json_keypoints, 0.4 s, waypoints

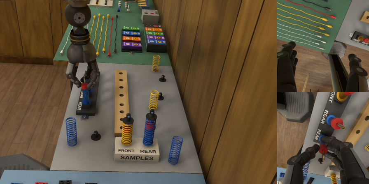R 397 -172 931, 5 -3 -100, 98 22 4, 16, tips 0 -17 145, 23 3 144, 0 16 146, -23 9 146. L 445 276 1079, 0 0 -100, 0 -100 0, 126, tips 0 76 145, 23 -74 147, 0 -74 147, -23 -74 147. Base. Camera 312 -1001 1451, 27 79 -55, 96 -27 8
{"right": {"points": [391.2, -168.4, 1050.6, 379.2, -175.6, 930.0, 414.2, -167.8, 931.4], "thumb": [0.0, -17.3, 144.7], "index": [23.0, 3.1, 143.9], "middle": [0.0, 16.3, 145.7], "ring": [-23.0, 9.0, 146.3]}, "left": {"points": [445.4, 275.9, 1199.4, 445.2, 202.6, 1079.5, 445.0, 348.7, 1079.3], "thumb": [0.0, 75.7, 144.9], "index": [23.0, -74.0, 146.5], "middle": [0.0, -74.0, 146.5], "ring": [-23.0, -74.0, 146.5]}, "base": [0.0, 0.0, 0.000]}

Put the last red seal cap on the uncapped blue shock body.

{"right": {"points": [387.1, -176.6, 1049.3, 374.7, -191.1, 928.5, 411.6, -161.1, 930.5], "thumb": [0.0, -25.1, 144.8], "index": [23.0, 14.3, 144.9], "middle": [0.0, 24.1, 145.8], "ring": [-23.0, 20.1, 146.0]}, "left": {"points": [445.7, 275.8, 1199.3, 445.5, 202.6, 1079.4, 445.3, 348.7, 1079.2]}, "base": [0.1, 0.0, 0.000]}
